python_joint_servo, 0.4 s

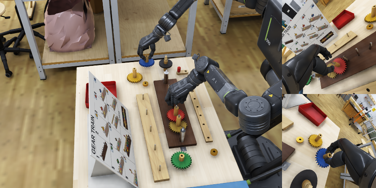R joints 92 57 -113 93 55 -41 57, 557 -323 80, 0 0 -100, 100 0 0, 12, tips 15 33 124, 23 60 125, 6 61 124, -10 42 56, -22 42 50. L joints 81 30 -94 110 41 -80 87, 479 57 119, 0 0 -100, -100 0 0, 29, tips 15 -25 124, 23 -68 125, 6 -69 125, -10 -41 66, -21 -39 60. Torso joints 303. Base. Camera 734 971 1084, -8 -71 -70, -99 13 -2
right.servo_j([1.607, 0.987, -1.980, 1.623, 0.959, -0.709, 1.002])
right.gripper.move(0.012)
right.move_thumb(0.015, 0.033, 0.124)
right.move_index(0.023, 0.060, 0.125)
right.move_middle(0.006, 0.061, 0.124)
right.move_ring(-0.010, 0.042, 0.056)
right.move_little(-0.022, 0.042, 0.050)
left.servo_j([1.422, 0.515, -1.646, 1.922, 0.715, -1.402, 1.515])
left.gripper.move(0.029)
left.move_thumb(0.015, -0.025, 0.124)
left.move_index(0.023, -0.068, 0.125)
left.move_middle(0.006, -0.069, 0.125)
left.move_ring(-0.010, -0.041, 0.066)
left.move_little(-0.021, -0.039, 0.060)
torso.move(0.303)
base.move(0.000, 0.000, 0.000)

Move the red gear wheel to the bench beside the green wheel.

right.servo_j([1.607, 0.984, -1.978, 1.626, 0.956, -0.715, 1.008])
right.gripper.move(0.000)
right.move_thumb(0.016, 0.045, 0.121)
right.move_index(0.022, 0.055, 0.123)
right.move_middle(0.006, 0.055, 0.122)
right.move_little(-0.022, 0.042, 0.051)
left.servo_j([1.422, 0.522, -1.646, 1.926, 0.714, -1.400, 1.512])
left.move_middle(0.006, -0.068, 0.125)
